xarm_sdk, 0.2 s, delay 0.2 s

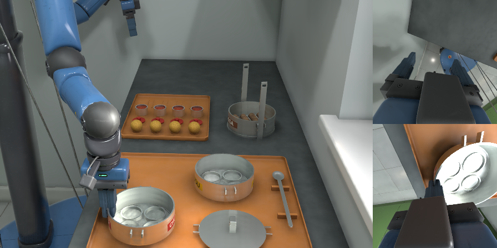R 215 -641 863, 0 0 -100, 99 -17 0, 4. L 303 356 1002, 15 9 -99, 1 -100 -9, 94. Base. Camera 275 -1475 1494, 12 88 -45, 99 -13 0
right.set_servo_cartesian([215.5, -640.6, 862.7, 179.9, 0.0, 80.3])
right.set_gripper_position(36)
left.set_servo_cartesian([302.7, 356.1, 1002.1, -174.6, -8.3, -0.4])
left.set_gripper_position(850)
base.move(0.0, 0.0, 0.0)

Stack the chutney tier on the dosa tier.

right.set_servo_cartesian([216.1, -639.5, 876.8, 179.7, 0.0, 80.3])
right.set_gripper_position(0)
left.set_servo_cartesian([303.0, 356.2, 1001.9, -174.6, -8.4, -0.4])
base.move(0.1, -0.2, 0.0)
